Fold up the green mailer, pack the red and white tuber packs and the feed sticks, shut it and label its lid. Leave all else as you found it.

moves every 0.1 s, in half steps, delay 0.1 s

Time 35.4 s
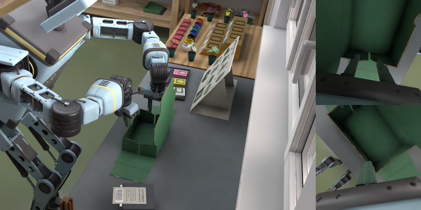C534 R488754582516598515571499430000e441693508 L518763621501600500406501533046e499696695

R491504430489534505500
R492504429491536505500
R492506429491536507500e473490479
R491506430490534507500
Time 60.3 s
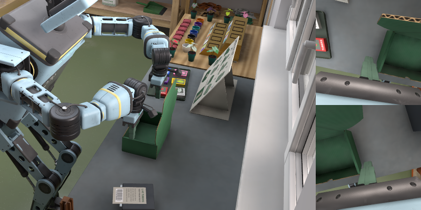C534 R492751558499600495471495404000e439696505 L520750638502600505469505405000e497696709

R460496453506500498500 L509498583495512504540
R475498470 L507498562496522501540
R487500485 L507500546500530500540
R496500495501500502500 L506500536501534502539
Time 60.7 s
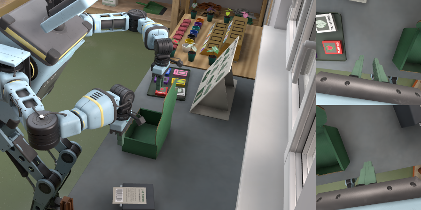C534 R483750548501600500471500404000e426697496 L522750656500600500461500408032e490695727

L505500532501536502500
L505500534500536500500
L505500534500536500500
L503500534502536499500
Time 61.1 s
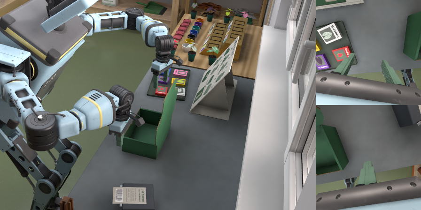C534 R482750547500600500471500404000e425697495 L523750664500600500438500422071e487695732

L503500534502536499500
L505500534500536500500e484494523
L505500534500536500500e485492521
L506500536500536500500
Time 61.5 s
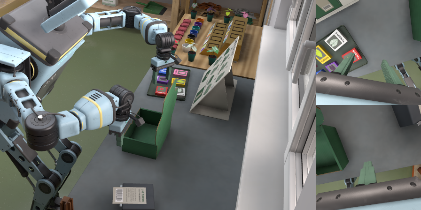C534 R482750547500600500471500404000e425697495 L524750671500600500419500442071e483695737

L505500534500536500500
L505500534500536500500
L505500532500536500500
L504502530500536500500
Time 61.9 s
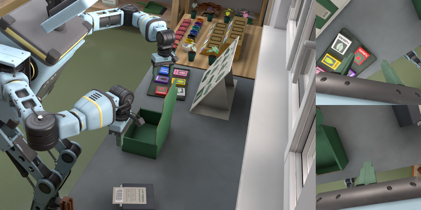C534 R482750547500600500471500404000e425697495 L526749679500600500406500467071e480694742

L503504526500536500500
L504504522500536500500
L503506518500536500500
L503510518502534499500
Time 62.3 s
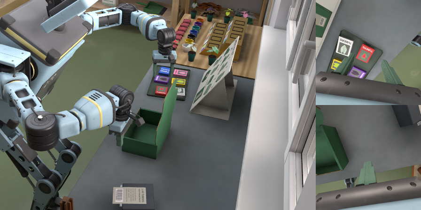C534 R482750547500600500471500404000e425697495 L527750685500600500400500494071e477695745

L504528528502526499500
L506548536500516500500e485506515
L504552528
L501540512
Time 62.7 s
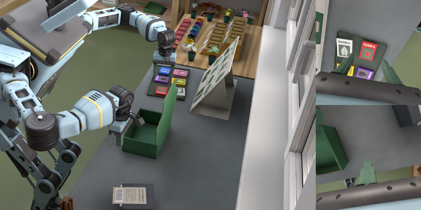C534 R482751547500600500471500404000e425697495 L527756691500600500401500514071e475696747

L499524502
L500508500
hold
hold
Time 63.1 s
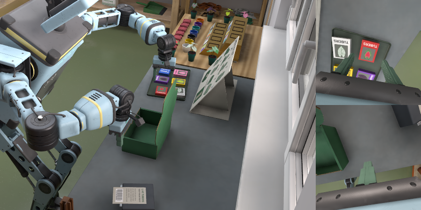C534 R482750547500600500471500404000e425697495 L528762692500600500401500514071e474698748

hold
hold
hold
L498500499
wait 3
L502512499
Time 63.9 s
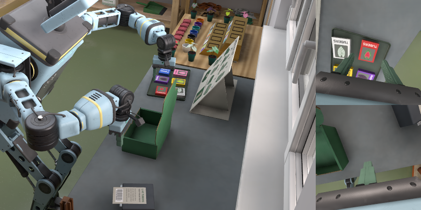C534 R482750547500600500471500404000e425697495 L527762692500600500401500514071e474698748

L502526499500502500500
L501536498
L499542498
L499544498
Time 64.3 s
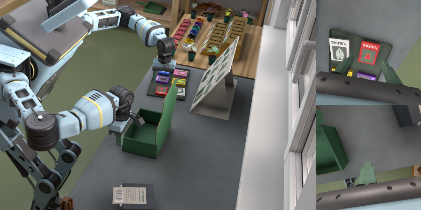C534 R482750547500600500471500404000e425697495 L528767692500600500401500515071e474699747

L502542499
L502536499
L500528500
L500516500
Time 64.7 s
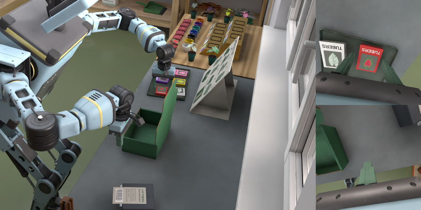C534 R482750547500600500471500404000e425697495 L528776692500600500401500515071e475702746

hold
hold
L500498500500500500497
L500500500500500500496
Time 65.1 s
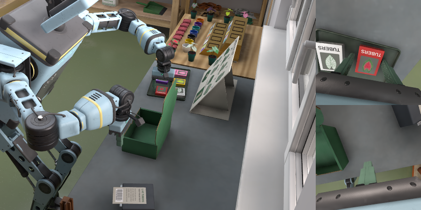C534 R482750547500600500471500404000e425697495 L528778692500600500401500515071e475703745

L500500500500500500497
hold
L500500500500500500497
hold
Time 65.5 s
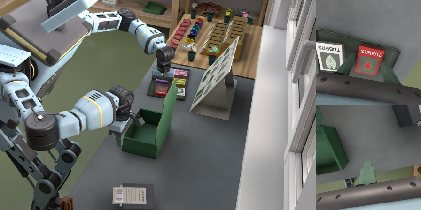C534 R482750547500600500471500404000e425697495 L528778692500600500401500515065e475703745

L500500500500500500497
hold
L500500500500500500497
hold
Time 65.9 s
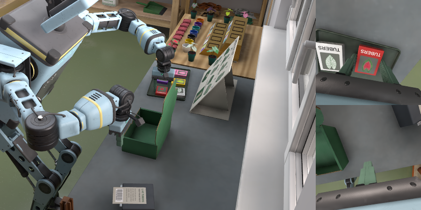C534 R482750547500600500471500404000e425697495 L528778692500600500401500515059e475703745

hold
hold
L500488500500494500500
L500476500500486500500
L500460500500478500500
